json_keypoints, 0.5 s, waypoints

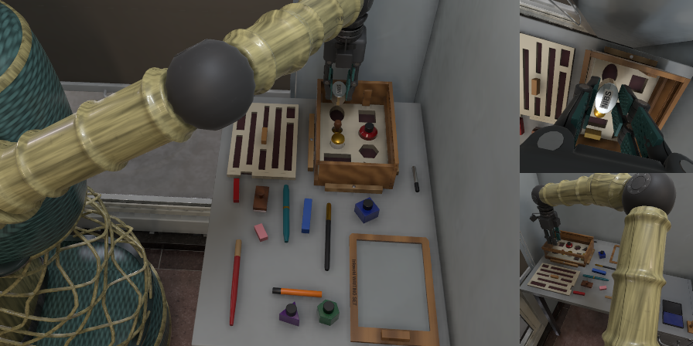R 738 172 120, -1 -1 -100, 100 -8 -1, 30. Camera 592 -820 1074, -2 62 -78, 100 1 -1
{"arm": {"points": [738.7, 172.5, 239.9, 713.1, 173.7, 120.0, 762.9, 169.5, 119.7]}}

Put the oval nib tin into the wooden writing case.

{"arm": {"points": [742.2, 184.5, 185.6, 732.5, 185.3, 65.5, 752.5, 184.1, 65.6]}}
